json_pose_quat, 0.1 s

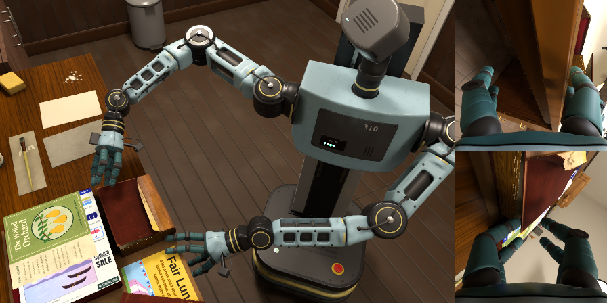R 411 -593 839, 88 19 -44, 24 61 75, 30, tips 18 -23 131, 19 22 131, -19 22 131, -19 -22 131. L 487 -347 710, 42 -83 -36, 5 -38 92, 112, tips 19 66 131, 19 -66 131, -19 -66 131, -19 67 131. Camera 894 -101 1655, -63 -20 -75, -32 95 2
{"right": {"position": [0.411, -0.593, 0.839], "rotation": [0.436, 0.320, 0.785, 0.301], "gripper": 0.030, "thumb": [0.018, -0.023, 0.131], "index": [0.019, 0.022, 0.131], "middle": [-0.019, 0.022, 0.131], "ring": [-0.019, -0.022, 0.131]}, "left": {"position": [0.487, -0.347, 0.710], "rotation": [0.539, 0.814, 0.139, 0.164], "gripper": 0.112, "thumb": [0.019, 0.066, 0.131], "index": [0.019, -0.066, 0.131], "middle": [-0.019, -0.066, 0.131], "ring": [-0.019, 0.067, 0.131]}}

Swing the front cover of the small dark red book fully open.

{"right": {"position": [0.414, -0.592, 0.846], "rotation": [0.444, 0.291, 0.793, 0.299], "gripper": 0.029, "thumb": [0.019, -0.023, 0.130]}, "left": {"position": [0.487, -0.348, 0.708], "rotation": [0.534, 0.818, 0.135, 0.167], "ring": [-0.019, 0.053, 0.136]}}
